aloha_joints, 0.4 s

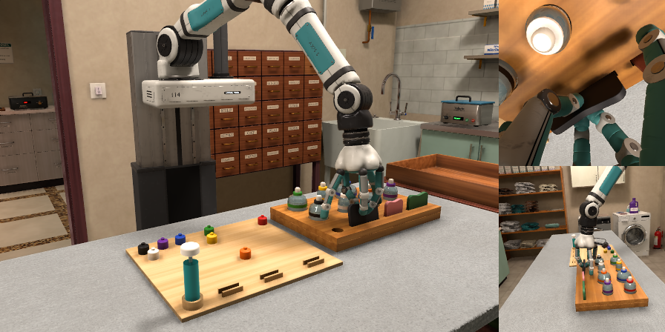R joints -23 60 82 -4 30 20, 663 242 69, 16 3 -99, 98 12 16, 4, tips 0 -10 146, 89 -29 145, 6 8 147, -6 8 147, -90 -29 145. Torso joints 857. Base. Camera 1358 -375 382, -88 42 -23, 43 90 -1
[-0.395, 1.039, 1.426, -0.076, 0.518, 0.341, 0.02, 0.000, -0.010, 0.146, 0.089, -0.029, 0.145, 0.006, 0.008, 0.147, -0.006, 0.008, 0.147, -0.090, -0.029, 0.145, 0.857, 0.000, 0.000, 0.000]

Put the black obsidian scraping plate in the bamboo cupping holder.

[-0.379, 1.130, 1.244, 0.000, 0.733, 0.262, 0.05, 0.000, 0.011, 0.131, 0.090, -0.029, 0.145, -0.008, -0.010, 0.132, 0.008, -0.010, 0.132, -0.090, -0.029, 0.145, 0.857, 0.000, 0.000, 0.000]
